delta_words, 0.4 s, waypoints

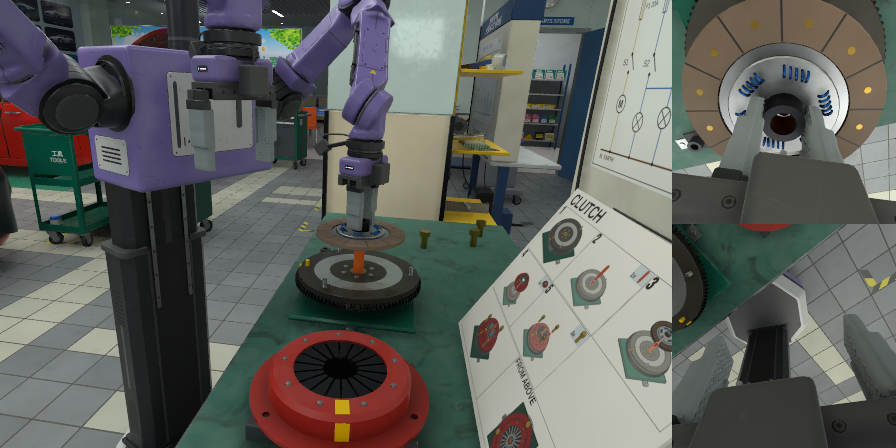R -129 92 569, 0 100 0, -58 0 -81, 94. L 56 239 773, 0 100 0, -59 0 -81, 33. Base. Camera 401, 1 30 95, 100 -4 0

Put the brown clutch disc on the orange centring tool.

R left 1 L left 1 down 10 tipaway 0 close 33 B500500500
